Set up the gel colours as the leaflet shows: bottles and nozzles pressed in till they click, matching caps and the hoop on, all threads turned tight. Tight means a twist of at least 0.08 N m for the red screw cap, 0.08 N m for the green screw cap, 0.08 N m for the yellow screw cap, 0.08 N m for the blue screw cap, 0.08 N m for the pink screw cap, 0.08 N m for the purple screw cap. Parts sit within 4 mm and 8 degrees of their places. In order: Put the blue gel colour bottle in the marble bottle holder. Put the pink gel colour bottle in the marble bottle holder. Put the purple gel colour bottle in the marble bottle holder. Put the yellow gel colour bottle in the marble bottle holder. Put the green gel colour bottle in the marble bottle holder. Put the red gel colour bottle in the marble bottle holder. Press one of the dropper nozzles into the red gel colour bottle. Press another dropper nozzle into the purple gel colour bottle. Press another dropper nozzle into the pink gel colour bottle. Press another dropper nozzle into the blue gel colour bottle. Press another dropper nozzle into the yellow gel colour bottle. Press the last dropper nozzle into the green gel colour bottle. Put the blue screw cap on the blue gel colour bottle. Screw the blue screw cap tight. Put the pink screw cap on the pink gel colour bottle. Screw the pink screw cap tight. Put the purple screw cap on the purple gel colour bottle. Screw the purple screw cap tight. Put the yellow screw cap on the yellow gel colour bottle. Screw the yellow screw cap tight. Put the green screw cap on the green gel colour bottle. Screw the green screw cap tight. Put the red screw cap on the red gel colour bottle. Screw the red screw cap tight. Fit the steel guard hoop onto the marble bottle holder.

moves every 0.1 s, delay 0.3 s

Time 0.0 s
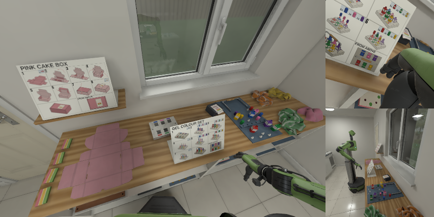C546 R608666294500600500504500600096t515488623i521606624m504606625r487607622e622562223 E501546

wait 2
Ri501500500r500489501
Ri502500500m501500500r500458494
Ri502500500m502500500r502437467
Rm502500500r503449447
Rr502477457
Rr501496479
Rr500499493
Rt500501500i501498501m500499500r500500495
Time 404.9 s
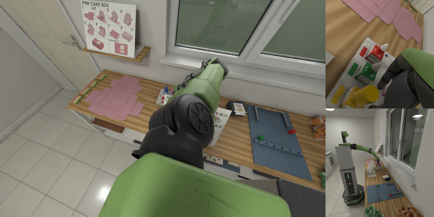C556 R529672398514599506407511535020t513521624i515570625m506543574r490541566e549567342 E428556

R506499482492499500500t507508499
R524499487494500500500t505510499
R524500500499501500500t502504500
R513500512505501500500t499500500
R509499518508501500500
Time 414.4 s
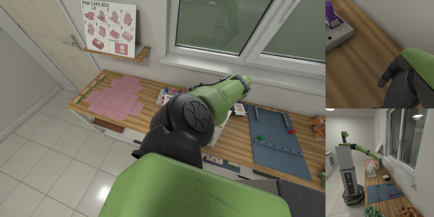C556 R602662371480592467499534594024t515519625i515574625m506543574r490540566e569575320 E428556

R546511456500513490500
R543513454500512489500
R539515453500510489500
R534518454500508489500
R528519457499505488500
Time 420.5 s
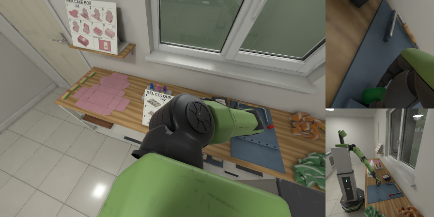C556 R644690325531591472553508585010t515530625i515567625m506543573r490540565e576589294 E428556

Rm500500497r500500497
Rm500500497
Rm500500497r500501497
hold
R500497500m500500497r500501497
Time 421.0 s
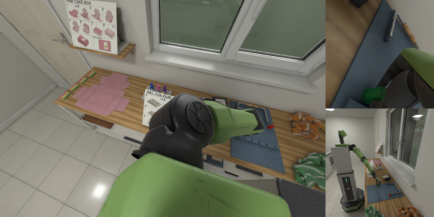C556 R644690325531591472553508585009t515531624i515566625m506544569r490541561e576589294 E428556

R500491500500500502500
R501487500499499505500
R502486500498498510500m500501498r500501499
R499487503498496512500
R496487507497493513500
R488489514496488512500
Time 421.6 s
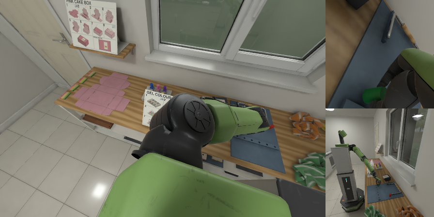C556 R644686325527592471551511585009t515531624i515566625m507544564r490542557e578584294 E428556

R479492521495482511500
R471495528495477509500
R466498531495474508500
R464499531496473507500
R463499530497472506500
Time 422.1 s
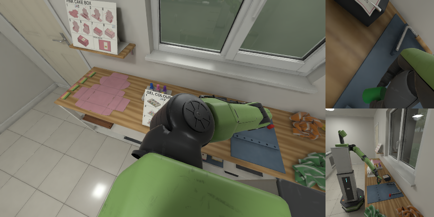C556 R638681332513594469528527592009t515531624i515566625m507545563r490543556e577583300 E428556

R462499530498471506500
R461498529499471506500
R461497528499472506500
R461496526500472506500
R460495525501472506500
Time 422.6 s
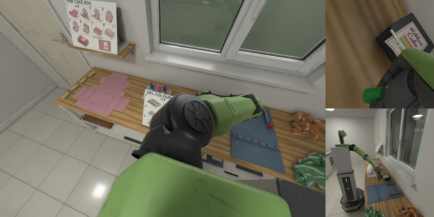C556 R619681348518594471478533592009t515531624i515566625m507545563r490543556e573581309 E428556

R459494524502472506500
R459493524502472506500
R459492523503472506500t500511497i502488497m500501500r500501499
R459491522504472506500
R458490521504472506500
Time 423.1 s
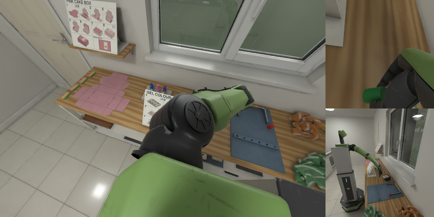C556 R599678362521596482433527569009t515531624i515566625m507545563r490543556e569579318 E428556

R458489520505473506500
R459488520506473506500
R458487519506472506500
R458486518507473506500
R458485517507473506500
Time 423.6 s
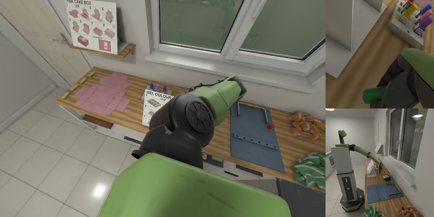C556 R578674375516599500405515529010t514531624i515566625m507545563r490544555e563575327 E428556

R457485516508473506500
R457484516508473506500
R456483515509473506500
R457482514509474506500
R457482513509474506500
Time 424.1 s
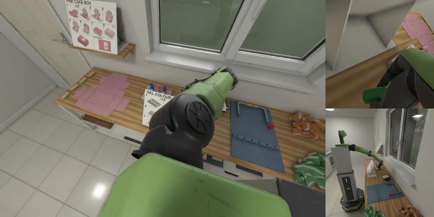C556 R555666385501598517402504481010t514531624i515566625m507545563r490544555e556570336 E428556

R462483511508477506500
R469486508507481505500
R479490505504488503500
R491495502502495502500
R498499500
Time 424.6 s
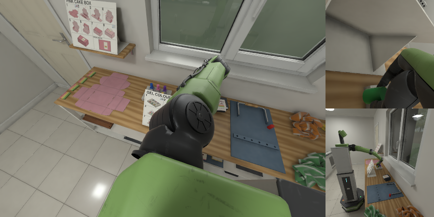C556 R534657392481594529419502441010t514531624i515566625m507545563r490544555e549565343 E428556

hold
R500500499500500500500
B503500500
B513500500
B528500499
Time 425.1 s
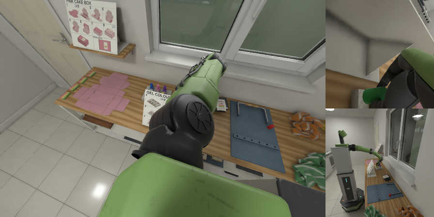C556 R529656394477593530424502435010t514531624i515566625m507545563r490544555e547564344 E428556

B543500499
B554500498
R496500501 B560500498
R499500500500500499500 B563500498
B561500498
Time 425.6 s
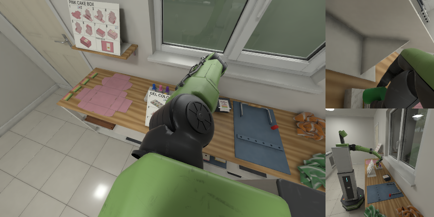C556 R529656394476592530424501435010t514531624i515566625m507545563r490544555e544564345 E428556

B556500498
R500499500 B547500499
B534500499
B519500499
hold
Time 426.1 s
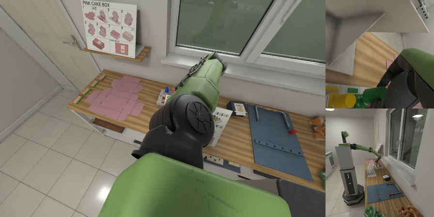C556 R530656393477593530424502435010t514531624i515566625m507545563r490544555e546564344 E428556

hold
hold
hold
hold
hold
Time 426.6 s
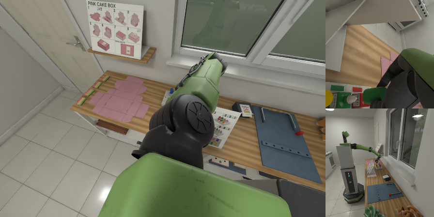C556 R529656394477593530424502435010t514531624i515566625m507545563r490544555e547564344 E428556

hold
hold
R499508500501504500500
R498516500502509500500
R498519500502511500500
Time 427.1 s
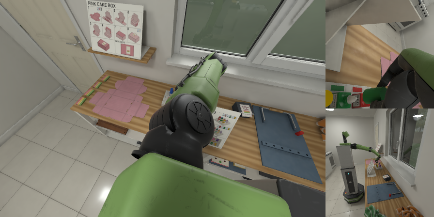C556 R530656394477593530424502435010t514531624i515566625m507545563r490544555e547564344 E428556

R499515500501509500500
R500509500501506500500
hold
hold
hold
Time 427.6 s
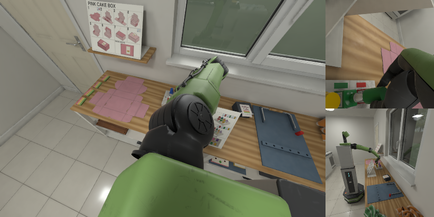C556 R529663394482592535416504446010t514531624i515566625m507545563r490544555e550568341 E428556

R499503499500502499500t503516495i503483495
R498507499500504499500t503518494i503482494
R498510499501505499500i503481494
R499511499501506500500t502518494
R500511499501507500500
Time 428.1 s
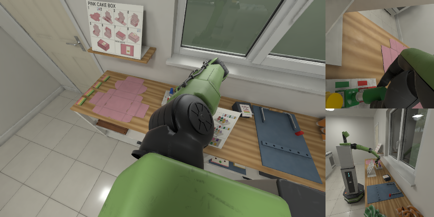C556 R529663394483592535415504448009t514531624i515566625m507545563r490544555e550568341 E428556

R500511499501507500500
R499509499501506500500
R499507500501505500500
R500506500501504499500
R500505500499505498500
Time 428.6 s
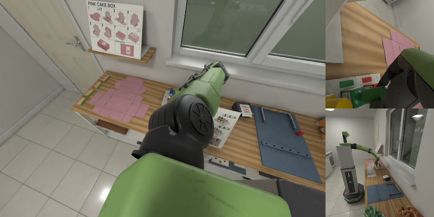C556 R529670394488591539409505459009t515532624i516566625m507545563r490544555e552571339 E428556

R498503501491517493500
R496501502483530488500
R496500503481536490500
R498501503483537496500t505519494i502482495
R500501502486537500500
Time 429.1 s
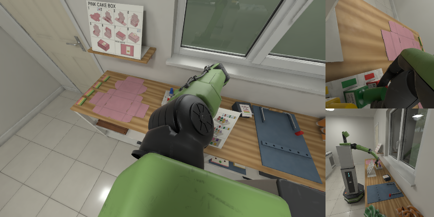C556 R529672394501594533403509476009t513531624i516566625m507545563r490544555e550568342 E428556

R501501501487535502500t503515496i501488497
R501501500492522502500t500505499i501496499
Rt500499500i501500500
R500501499499502500500t500498500i501502500
Rt500497500i500503500
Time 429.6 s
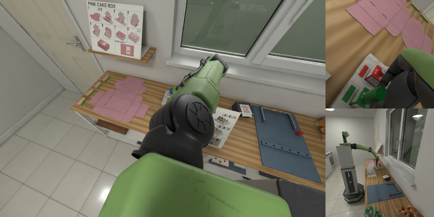C556 R528671394514599500407513534010t514530624i515565625m507545563r490544555e549565343 E428556

Rt500496500i500503500
hold
Rt501496500m500499503r500499503
Rm500498507r500499505
Rt502499500m500498507r500499505
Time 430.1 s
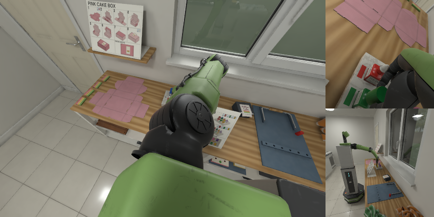C556 R528672394514599498408513537016t513526625i516569625m507545563r490544555e549565343 E428556

Rt501500500m500499507r500499505
Rm500500505r500499505
R500500500501499500500m500500502r500498504
R499500500503493499500i499501500m500501502r500499503
R498499498504488498500
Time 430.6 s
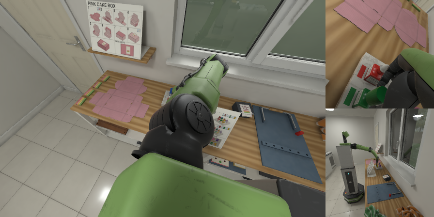C556 R528672394514599498408514537018t515523625i516570625m507543572r490542562e549565343 E428556

R497499494501489498500
R498500489497495499500
R506500487495498500500
R514500490496499500500
R511499502501500500500
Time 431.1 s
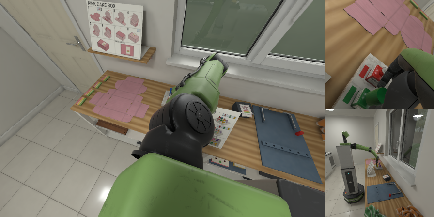C556 R528672393516599503404515525019t515523625i515571625m507544574r490541566e548564344 E428556

R504499513506501501500i500499500
R505499520508502500500
R508500521509502500500i499495500
R492501516508501501500i500492499
R474501509506501502500
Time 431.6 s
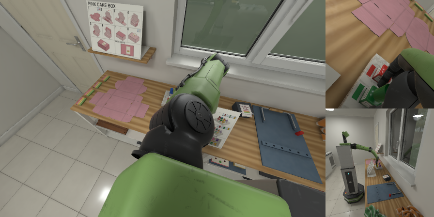C556 R531672393515599503404514524022t515523625i515575626m507544574r490541566e550566343 E428556

R475499498500500500500i500499500
R489499487494500498500i500501500
R493500481492499499500
R493500480492499500500t505504500i500501500
R508499482492499500500t507509499
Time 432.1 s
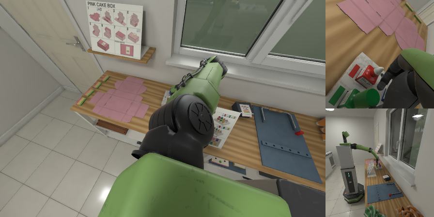C556 R525672397515598510404512526021t512520625i515569625m507544574r490541566e548565343 E428556

R525499489494500500500t506511499
R524500502500500500500t502504499
R511500513505501500500t499500500
R507499519508501500500t498498500
R511500519508502500500i499495499
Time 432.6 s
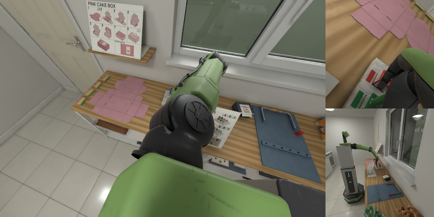C556 R531672390515599499404515524017t517525624i515570625m507544574r490541566e550564343 E428556

R510501512506501500500i500493499
Ri501493499
Ri501496499
Ri500498500
hold
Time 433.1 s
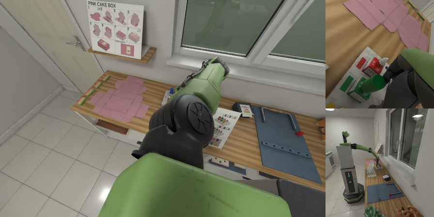C556 R534672397515598509404512526018t515524624i515571625m507544574r490541566e550567341 E428556

Ri500499500
R490500502501500500500
R473500506503500501500
R469499502502500501500i500501500
R483499491497500500500
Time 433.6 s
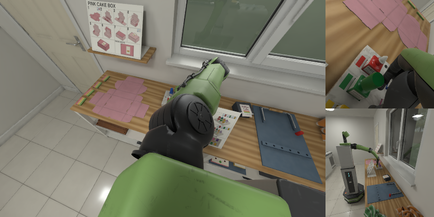C556 R534672397515598509404512526018t515524624i515569625m507544574r490541566e550567341 E428556

R494499483493499499500
R492500479491499499500i500501500
R498499481492499499500t506506500
R517499485493499500500t507510499
R527499496497500500500
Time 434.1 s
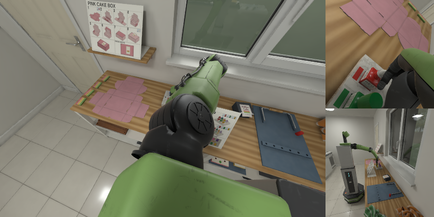C556 R525672394515599506404513525025t510517624i515570625m507544574r490541566e547564344 E428556

R518500508503501500500t500501500
R507500517507501500500
R509500520509501500500t498498500
R501501518508501500500t499499500i499494500
R482501514507501501500i500493500
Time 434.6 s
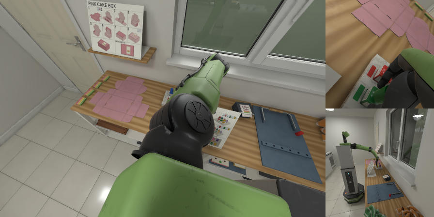C556 R530672392515599502404514524019t517525624i516574625m507544574r490541566e549565343 E428556

R472500504503500501500
R482499491497500499500i500500499
R492499483492499498500i500501500
R491500480491499499500t504504500
R499499482492499500500t506507500
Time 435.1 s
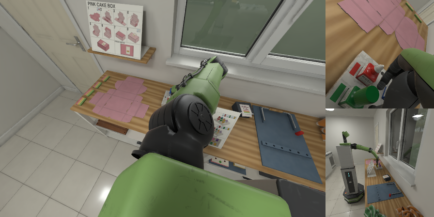C556 R525672398515598511404511527021t513521624i515569626m507544574r490541566e548566343 E428556

R519499485493499500500t506511499
R527499495497500500500
R517500508503501500500t500501500
R507500517507501501500t498498500
R509499520509501500500
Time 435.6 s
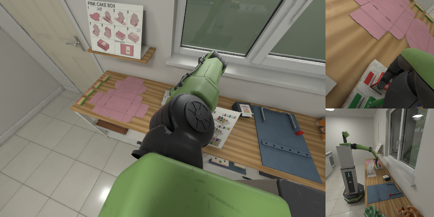C556 R529672390516599499404516523017t516524624i515570626m507544574r490541566e549564343 E428556

R501501518508502500500i499494499
R481501514507502501500i500493499
R472500504i500497499
R483499491497499499500i501500500
R493499482493499498500i500501500
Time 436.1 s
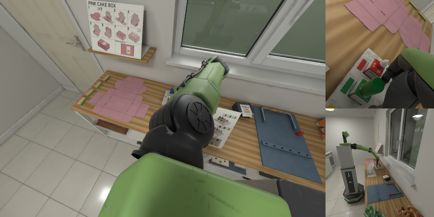C556 R531672397515598510404512527019t515523624i515571626m507544574r490541566e549567342 E428556

R491500479491499499500t504503500
R499499482492499500500t506507500
R518499485493499500500t506510499
R527499495497500500500t503508499
R517500508503501500500t500501500
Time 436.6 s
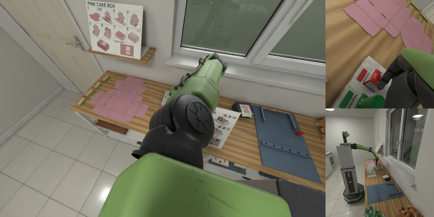C556 R523672392516599503404514525026t513516625i515570625m507544574r490541566e547563344 E428556

R507499517507501500500t499499500
R509499521509501500500
R502501519508502500500t499498500
R481502514507502501500i500493499
R472500504503500501500i500497500
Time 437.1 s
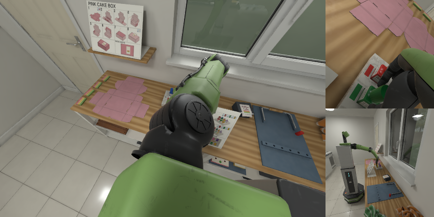C556 R531671394515599505404514525020t516525624i515575626m507544574r490541566e550566343 E428556

R482499491497499500500i500499500
R493499483493499498500i500501500
R492500480491499499500t504504500
R495499483t508506500
R506499491496500500500t510510500
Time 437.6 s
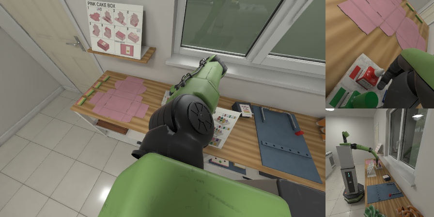C556 R525672396515598509404512526022t509520624i515570625m507544574r490541566e548565343 E428556

R513499501500501500500t506511499
R511501508502502500500t502505499
R505501508503502500500t499499500
R502501504502501500500t497497500
hold
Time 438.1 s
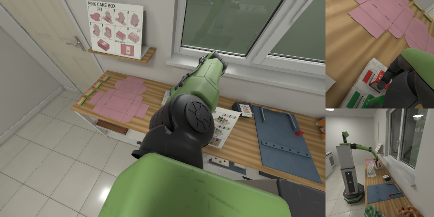C556 R527672392516599503404514525016t518526624i515570625m507544574r490541566e549564344 E428556

hold
R500499500
Rt500504500i500493500
Ri500491500
Ri500496500
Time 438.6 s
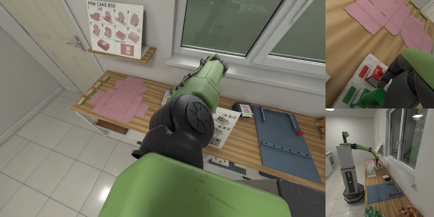C556 R528672394516599504405514527019t515523624i515570625m507544574r490541566e549565343 E428556

Rt500503500
Ri501495499
Rt501510498i502488497m500499497r500500498
Rt501516495i503482494r500500497
Rt501517495i503482494m500500497
R500500500498508501500t501517495i503481494m500500497r500500497
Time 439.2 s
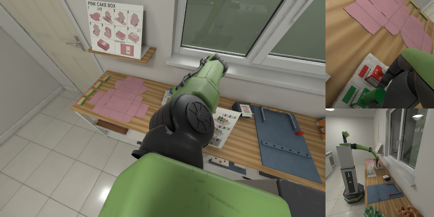C556 R528672394516599504405514527012t515527624i515564625m507544574r490541565e548565343 E428556

R501500501493521503500m500500497r500500497
R501500502490532504500m500500497
R502500502489536503500t503518495i502482494m500500497r500500497
R502500502489537503500t506518495m500500497
R503500502489536504500
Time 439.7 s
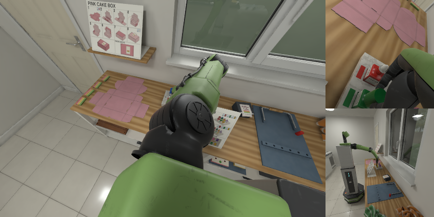C556 R528672394511599493414514549010t512528624i516563625m507544569r490541561e549565343 E428556

R503500502490536505500t509518495m500500497r500501498
R503501501490536506500
R503501500492529505500t511518495i502483494m500501498r500501498
R502500499496515502500t513518495m500501498r500501499
R499500498499505500500
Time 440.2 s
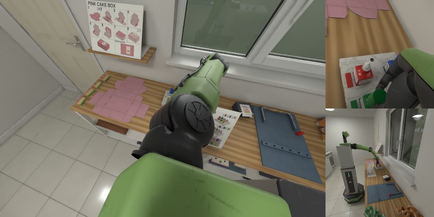C556 R528672394491596472458522588010t508528624i516562625m507544564r490542557e549564343 E428556

Rt514518495i503484495r500501499
hold
Rt507509498i501492498
Rt499500500i499500500r500499501
Rt500498500i499501500
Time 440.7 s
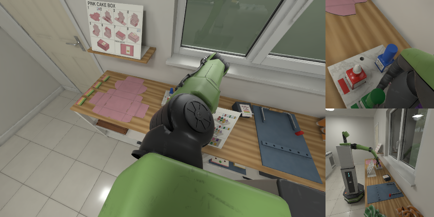C556 R529672395485594471470524592010t510528624i516562625m507545562r490543556e549564343 E428556

Rt500497500i499502500
Rt502496500i500503500
Rt503495500i500506499m500500502r500500502
Rt504497500i500507499m500499507r500499505
Rt504499501i500505500m499499509r500498506
